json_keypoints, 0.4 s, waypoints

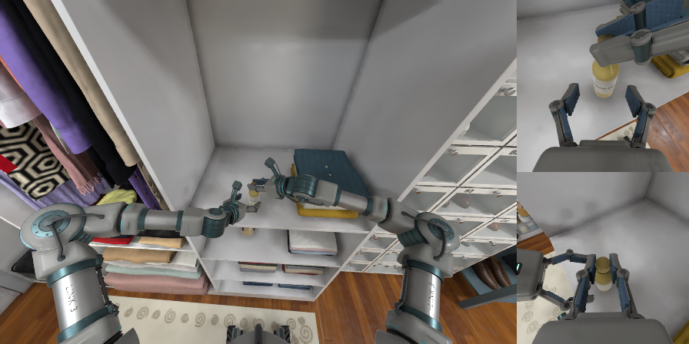R 547 16 149, 51 72 -47, 82 -58 1, 22. L 517 37 88, 77 -41 -50, -47 -88 -1, 77. Base. Head 0 41. Camera 80 -1 630, 75 0 -66, 0 -100 0
{"right": {"points": [485.0, -70.4, 204.7, 529.4, 28.2, 148.7, 563.7, 4.0, 149.0]}, "left": {"points": [425.2, 86.6, 147.5, 494.2, -5.1, 87.7, 540.0, 80.0, 88.3]}, "base": [0.0, 0.0, 0.000], "head": [0.000, 0.722]}

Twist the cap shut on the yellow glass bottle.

{"right": {"points": [484.1, -69.7, 205.3, 537.6, 22.6, 149.4, 554.2, 10.8, 149.6]}, "left": {"points": [376.8, 133.6, 163.9, 439.1, 63.6, 74.7, 467.5, 156.0, 74.4]}, "head": [0.003, 0.721]}
